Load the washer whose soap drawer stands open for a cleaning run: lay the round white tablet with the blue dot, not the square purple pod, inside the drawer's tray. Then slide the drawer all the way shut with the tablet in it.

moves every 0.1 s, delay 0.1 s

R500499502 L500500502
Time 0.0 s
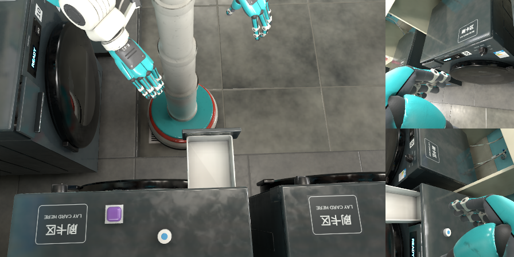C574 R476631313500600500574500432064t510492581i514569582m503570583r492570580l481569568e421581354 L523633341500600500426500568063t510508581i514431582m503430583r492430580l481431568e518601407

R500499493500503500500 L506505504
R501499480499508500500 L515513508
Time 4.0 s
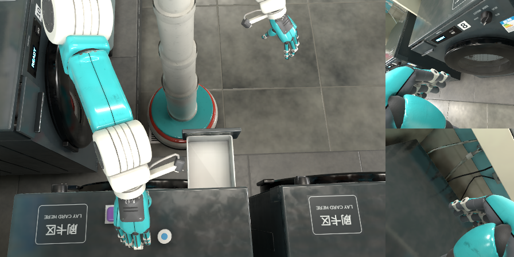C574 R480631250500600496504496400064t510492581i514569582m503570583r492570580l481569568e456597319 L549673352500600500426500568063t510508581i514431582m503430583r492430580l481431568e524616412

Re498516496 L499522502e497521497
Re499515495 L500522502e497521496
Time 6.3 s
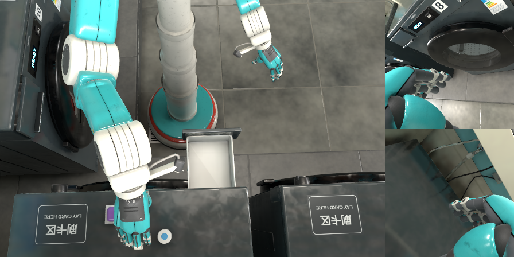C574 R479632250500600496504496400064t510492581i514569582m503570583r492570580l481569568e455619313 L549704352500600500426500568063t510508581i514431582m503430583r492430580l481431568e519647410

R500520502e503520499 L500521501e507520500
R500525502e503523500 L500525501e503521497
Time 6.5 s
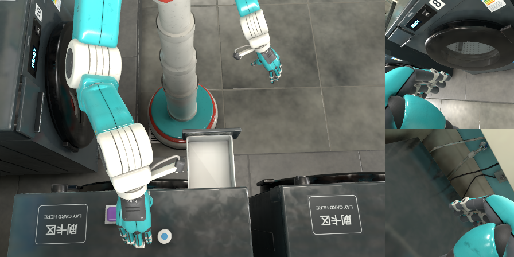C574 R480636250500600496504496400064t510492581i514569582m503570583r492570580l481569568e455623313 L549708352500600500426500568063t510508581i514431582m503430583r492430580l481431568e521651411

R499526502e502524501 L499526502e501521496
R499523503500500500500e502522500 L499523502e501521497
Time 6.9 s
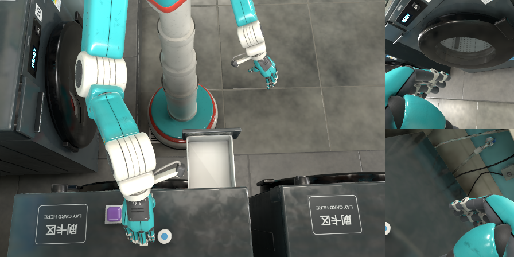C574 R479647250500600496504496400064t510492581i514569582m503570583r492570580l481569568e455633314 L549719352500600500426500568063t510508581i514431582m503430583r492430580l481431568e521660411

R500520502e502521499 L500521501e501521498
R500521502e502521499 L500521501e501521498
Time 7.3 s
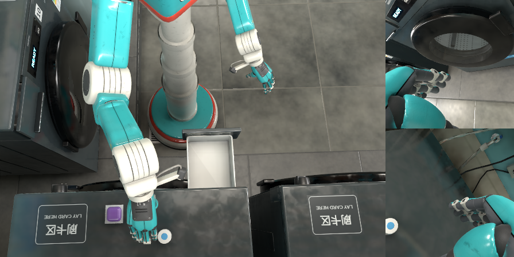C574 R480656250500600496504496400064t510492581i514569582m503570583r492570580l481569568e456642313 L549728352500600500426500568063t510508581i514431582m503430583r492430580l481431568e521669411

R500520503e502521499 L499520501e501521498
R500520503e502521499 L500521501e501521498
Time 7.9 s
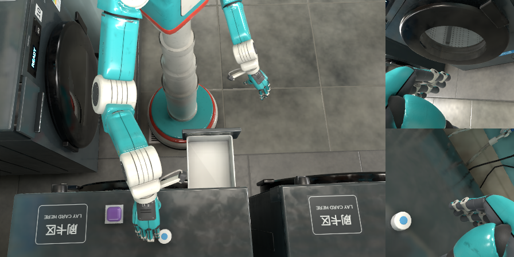C574 R480669250500600496504496400064t510492581i514569582m503570583r492570580l481569568e456656313 L549741352500600500426500568063t510508581i514431582m503430583r492430580l481431568e521683411

R499519502e502520499 L500520501e503521499
R500519502e502520499 L500519501e506520501
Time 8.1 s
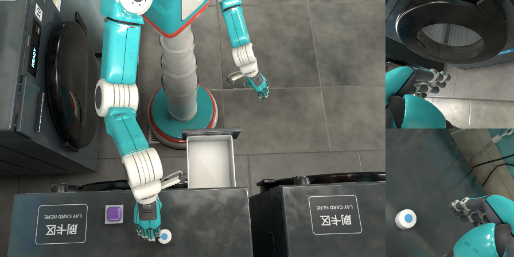C574 R480674250500600496504496400064t510492581i514569582m503570583r492570580l481569568e456661313 L549746352500600500426500568063t510508581i514431582m503430583r492430580l481431568e521687411

R500516502e503519498 L500516502e506520502
R500510502e503515497 L500511501e504518503
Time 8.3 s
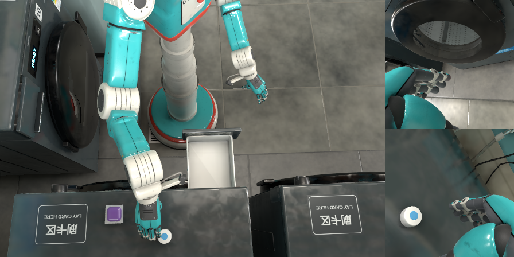C574 R479678250500600496504496400064t510492581i514569582m503570583r492570580l481569568e456666313 L549750352500600500426500568063t510508581i514431582m503430583r492430580l481431568e522692411

R500504502e503508498
hold
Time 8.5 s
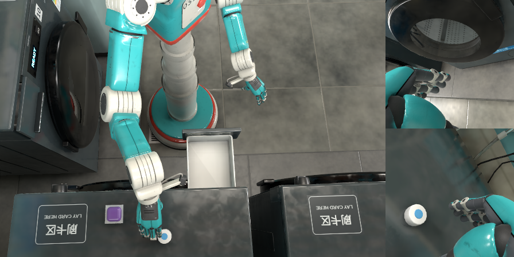C574 R480681250500600496504496400064t510492581i514569582m503570583r492570580l481569568e457669313 L549753352500600500426500568063t510508581i514431582m503430583r492430580l481431568e523696412

hold
hold
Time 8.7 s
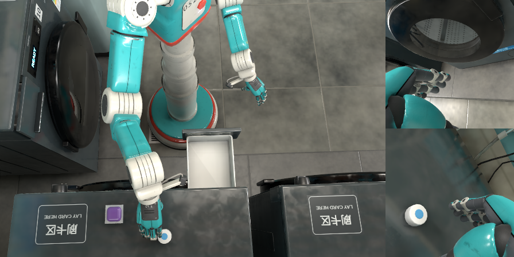C574 R480681250500600496504496400064t510492581i514569582m503570583r492570580l481569568e457670312 L549753352500600500426500568063t510508581i514431582m503430583r492430580l481431568e523696412

hold
R503509492t500505501i500495501m500495500r500495500l500497502
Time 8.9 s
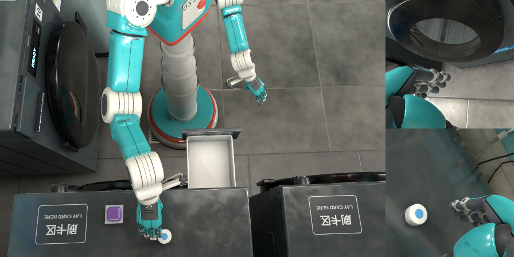C574 R479681250500600496504496400064t510492581i514569582m503570583r492570580l481569568e457670313 L549753352500600500426500568063t510508581i514431582m503430583r492430580l481431568e523696412

R506519481500499500500
R507526477t500506500i500494500m500495500r500495500l500496502
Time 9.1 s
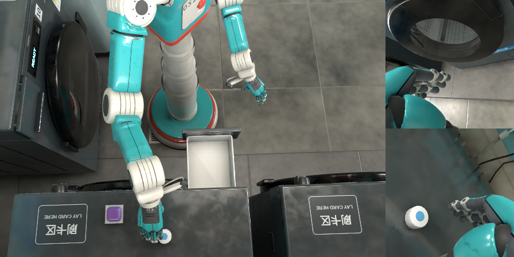C574 R480683247500600496505496400062t510495582i514566583m503567583r492567580l481567568e458669312 L549753352500600500426500568063t510508581i514431582m503430583r492430580l481431568e523696412

R506528480500499500500t500505500i500496500m500495500r500495500l500496502
R504527488t500504500i500496500m500495500r500495500
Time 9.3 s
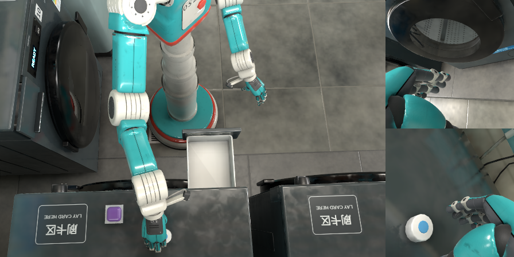C574 R482690242500600497505497400055t510498582i514563583m503564583r492565580l481565570e462668311 L549753352500600500426500568063t510508581i514431582m503430583r492430580l481431568e523696412

R501523495t500505500i500496500m500495500r500495500l500497501
R500517500t500505500i500496500m500495500r500495500l501496501
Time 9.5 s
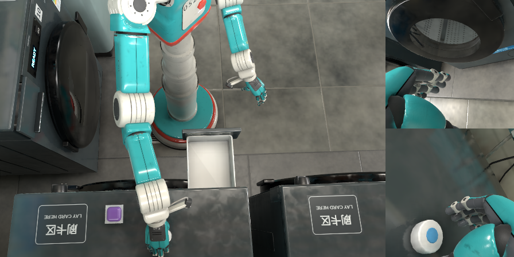C574 R483697239500600497506497400049t510502582i514560583m503560583r492560580l481562571e465666310 L549753352500600500426500568063t510508581i514431582m503430583r492430580l481431568e523696412

R500511502t500505500i500496500m500495500r500495500
R499505503t500505500i500496500m500495500r500495500l500492501
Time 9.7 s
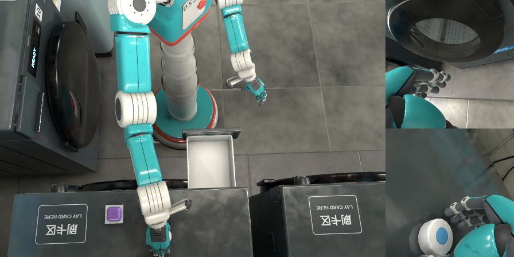C574 R483699239500600497506497400044t510504582i514558583m503558583r492558580l482560571e466666310 L549753352500600500426500568063t510508581i514431582m503430583r492430580l481431568e523696412

Rt500504500i500496500m500495500r500495500
Rt500504500i500496500m500495500r500495500l500494500
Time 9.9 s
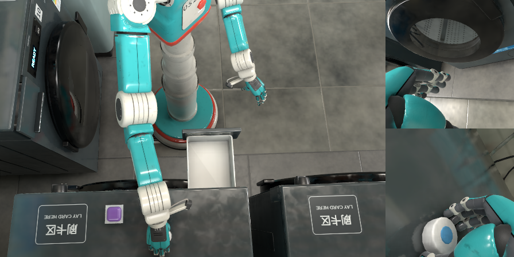C574 R483700239500600497506497400039t510507582i514555583m503555583r492555580l482556572e466666310 L549753352500600500426500568063t510508581i514431582m503430583r492430580l481431568e523696412

R500499502t500504500i500495500m500495500r500495500l500495500
Rt500504500i500495500m500495500r500495500l500495500
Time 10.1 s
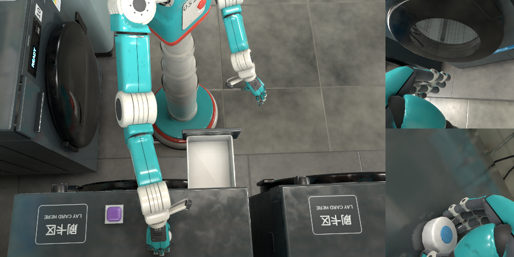C574 R483700239500600497506497400034t510509582i514553583m503552583r492552580l482552572e466666310 L549753352500600500426500568063t510508581i514431582m503430583r492430580l481431568e523696412

Rt500504500i500495500m500495500r500495500l500495500
Rt500499500i500494500m500500499r500495500l500495500
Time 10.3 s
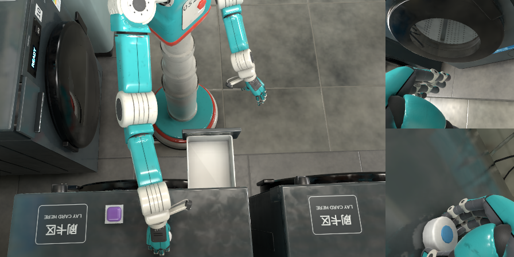C574 R483700239500600497506497400030t510510582i514550583m503550583r492549580l482549572e466666310 L549753352500600500426500568063t510508581i514431582m503430583r492430580l481431568e523696412

Rt500503499i500498499m500499499r500496500l500497500
R501493505t500510498i500496499m500498499
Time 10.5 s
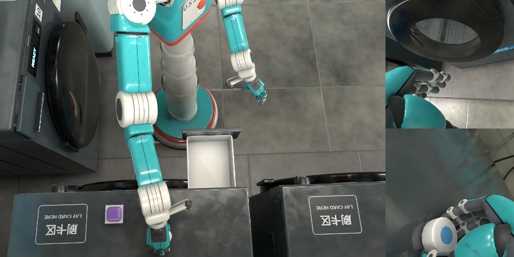C574 R483700239500600497506497400031t510509582i514548583m503549582r492545580l482545572e466666310 L549753352500600500426500568063t510508581i514431582m503430583r492430580l481431568e523696412

R504483509t501517497i500495499m500496500
R509478519t501514498
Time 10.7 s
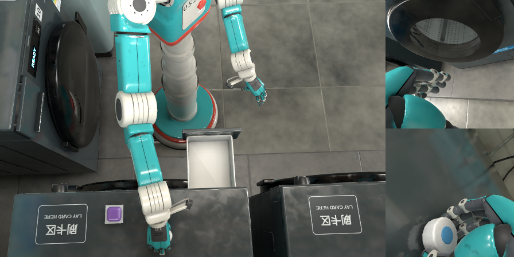C574 R483698239500600497506497400029t510511582i514549583m503550582r492544580l482545572e466666310 L549753352500600500426500568063t510508581i514431582m503430583r492430580l481431568e523696412

R517479531501500499500i500492499m500494499r500499500l500499500
R523486540501500498500i499490498m500493498
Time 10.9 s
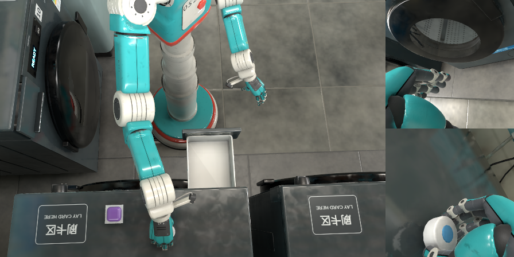C574 R486693244501600497506497400028t510512582i514550583m502550583r492544580l482545572e464668311 L549753352500600500426500568063t510508581i514431582m503430583r492430580l481431568e523696412

R527495545501500498500t501514497
R528501547501501498500r500499500
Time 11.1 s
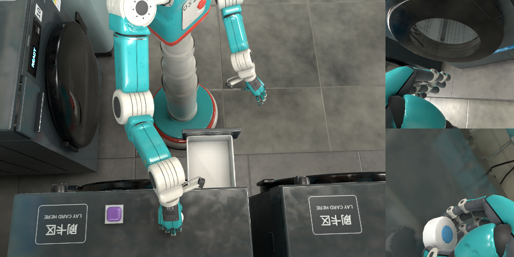C574 R491691252502600497506497400028t510511582i514549583m502549583r492543580l482544572e463673314 L549753352500600500426500568063t510508581i514431582m503430583r492430580l481431568e523696412

R528502547502501497500
R528504547
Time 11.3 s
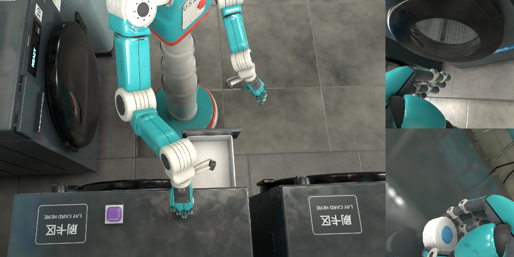C574 R497691262504600498505498400028t510511582i514549583m502549583r492543580l482544572e463678318 L549753352500600500426500568063t510508581i514431582m503430583r492430580l481431568e523696412

R528507546501500498500
R526516542501500497500
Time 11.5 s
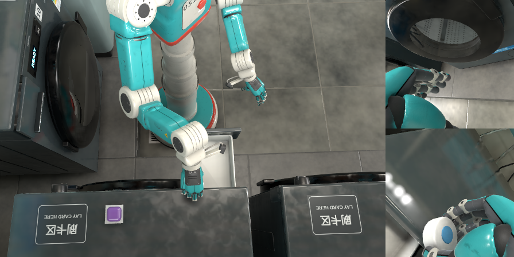C574 R503693272505600499505498400028t510511582i514549583m502549583r492543580l482544572e465682321 L549753352500600500426500568063t510508581i514431582m503430583r492430580l481431568e523696412

R521528534
R513539524501500499500
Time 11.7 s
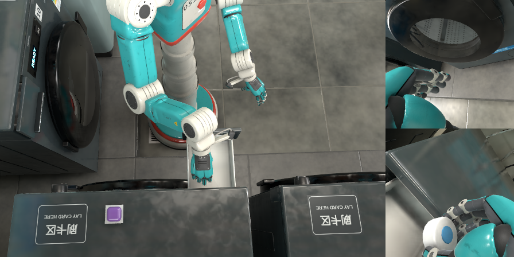C574 R509697280507600499505499400028t510511582i514549583m502549583r492543580l482544572e467686326 L549753352500600500426500568063t510508581i514431582m503430583r492430580l481431568e523696412

R506547513501500499500
R502546505
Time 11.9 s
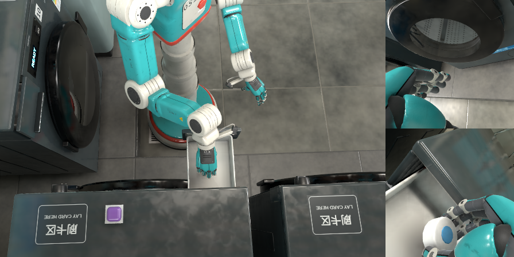C574 R511706284508600500504500400028t510511582i514549583m502549583r492543580l482544572e467689331 L549753352500600500426500568063t510508581i514431582m503430583r492430580l481431568e523696412

R500540502
R500530501
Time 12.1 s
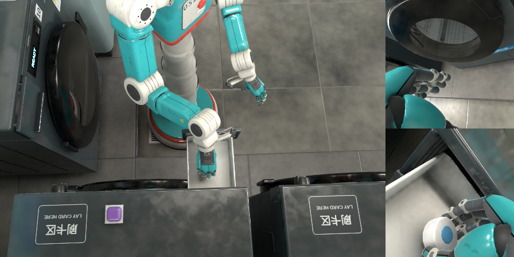C574 R512716284508600500504500400028t510511582i514549583m502549583r492543580l482544572e466691334 L549753352500600500426500568063t510508581i514431582m503430583r492430580l481431568e523696412

R499521501
R499512501
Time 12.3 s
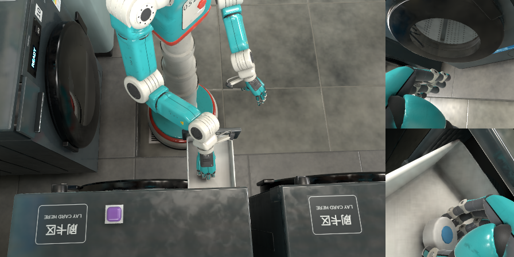C574 R512722284508600500505500400028t510511582i514549583m502549583r492543580l482544572e466692336 L549753352500600500426500568063t510508581i514431582m503430583r492430580l481431568e523696412

R500505501
hold
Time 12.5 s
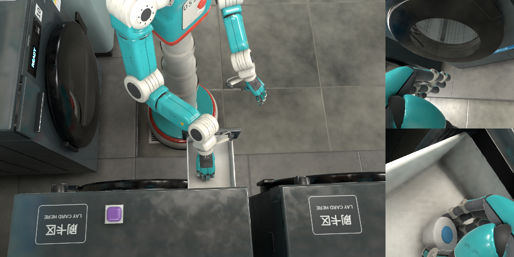C574 R511724284508600500505500400028t510511582i514549583m502549583r492543580l482544572e466692337 L549753352500600500426500568063t510508581i514431582m503430583r492430580l481431568e523696412

hold
hold
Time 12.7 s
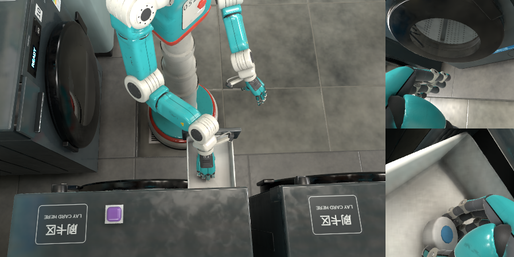C574 R512725284508600500505500400028t510511582i514549583m502549583r492543580l482544572e466692337 L549753352500600500426500568063t510508581i514431582m503430583r492430580l481431568e523696412

hold
hold
R499498502
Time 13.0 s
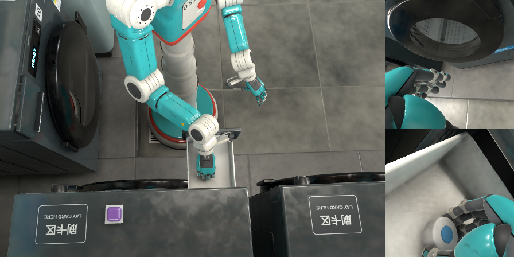C574 R512725284508600500505500400028t510511582i514549583m502549583r492543580l482544572e466692337 L549753352500600500426500568063t510508581i514431582m503430583r492430580l481431568e523696412

hold
hold
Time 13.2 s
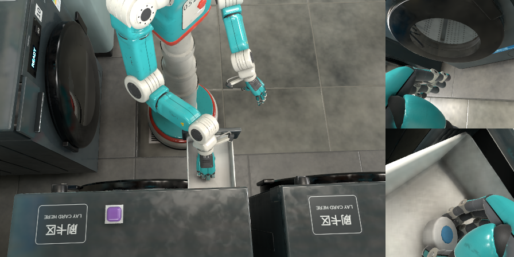C574 R512724284508600500505500400028t510511582i514549583m502549583r492543580l482544572e466692337 L549753352500600500426500568063t510508581i514431582m503430583r492430580l481431568e523696412

Rt499515497m501494498
hold
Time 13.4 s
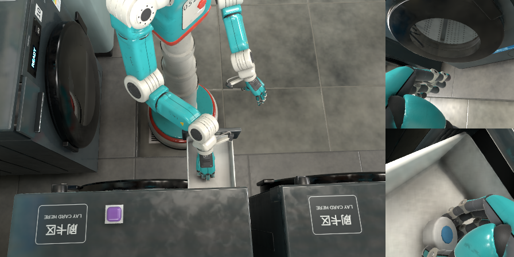C574 R511724284508600500505500400028t510511582i514549583m502549583r492543580l482544572e466692337 L549753352500600500426500568063t510508581i514431582m503430583r492430580l481431568e523696412

Rt500511498i500494499m501495499
R500498502t501504500i500498500m500498500
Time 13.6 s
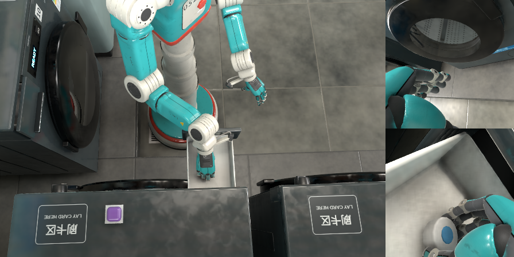C574 R511724284508600500505500400028t509511582i514549583m503549583r492543580l482544572e466692337 L549753352500600500426500568063t510508581i514431582m503430583r492430580l481431568e523696412

R500495502t501499500i500501500m499501500r500501500l500501500
R500485502500501500500t501497500i500503500m499503500r500504500l500504500
